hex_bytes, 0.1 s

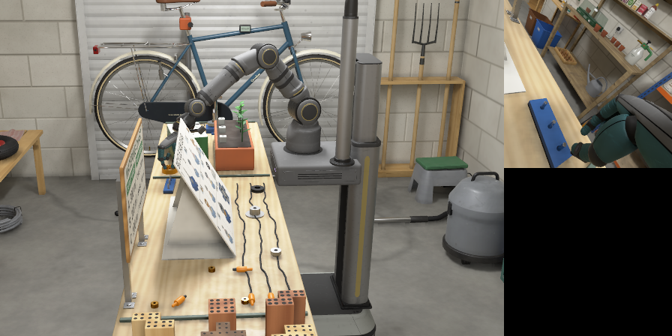R -279 702 1937, 0 99 -13, -88 -6 -47, 7, tips 13 26 105, 13 53 106, 5 36 63. Base. Camera 766, 0 34 94, 100 0 0

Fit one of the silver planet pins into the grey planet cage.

8017FF807800800800EA5800800800800800800800800800800800800
